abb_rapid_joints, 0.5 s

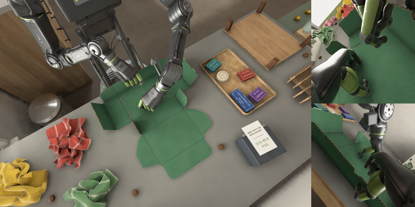R joints 2 13 -40 126 -7 -74 23, 378 -22 51, 20 8 -98, 91 35 21, 31, tips 18 13 108, 16 75 108, 6 44 74, -10 40 66, -22 39 60. L joints 51 16 -63 69 78 -62 -52, 493 -10 -1, 1 0 -100, -3 100 0, 29, tips 15 -16 107, 16 -77 107, 6 -43 74, -10 -40 66, -21 -39 60. Torso joints 409. Base. Camera 795 -122 741, -36 16 -92, 53 84 -6
T_ROB_R: MoveAbsJ [1.7,12.9,-40.0,126.5,-7.3,-73.7,23.2], vmax, fine, tool0;
T_ROB_R: g_MoveTo 31.0;
T_ROB_R: Set_thumb [17.9,13.4,108.4];
T_ROB_R: Set_index [16.4,75.1,107.9];
T_ROB_R: Set_middle [6.1,43.8,74.1];
T_ROB_R: Set_ring [-9.8,39.7,65.8];
T_ROB_R: Set_little [-21.5,39.5,59.5];
T_ROB_L: MoveAbsJ [50.6,15.9,-63.0,68.8,78.2,-62.1,-51.6], vmax, fine, tool0;
T_ROB_L: g_MoveTo 29.1;
T_ROB_L: Set_thumb [14.6,-16.1,107.0];
T_ROB_L: Set_index [16.0,-77.1,107.5];
T_ROB_L: Set_middle [6.2,-43.3,73.8];
T_ROB_L: Set_ring [-9.7,-39.8,66.2];
T_ROB_L: Set_little [-21.1,-38.9,59.6];
Set_torso [409.3];
Set_base [0.0,0.0,0.0];

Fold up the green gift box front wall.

T_ROB_R: MoveAbsJ [3.9,14.4,-37.7,119.3,-5.7,-62.4,23.8], vmax, fine, tool0;
T_ROB_R: g_MoveTo 23.2;
T_ROB_R: Set_thumb [15.8,19.4,107.9];
T_ROB_R: Set_index [17.1,68.4,106.9];
T_ROB_R: Set_middle [6.1,43.9,73.6];
T_ROB_R: Set_ring [-9.8,39.8,65.7];
T_ROB_R: Set_little [-21.5,39.5,58.5];
T_ROB_L: MoveAbsJ [49.7,15.8,-63.2,67.6,78.5,-61.8,-52.9], vmax, fine, tool0;
T_ROB_L: g_MoveTo 32.4;
T_ROB_L: Set_thumb [16.6,-13.1,107.0];
T_ROB_L: Set_index [15.0,-78.2,109.2];
T_ROB_L: Set_middle [6.2,-43.3,73.9];
T_ROB_L: Set_ring [-9.8,-39.9,65.6];
T_ROB_L: Set_little [-20.9,-38.8,59.7];
Set_base [0.1,-0.1,0.0];
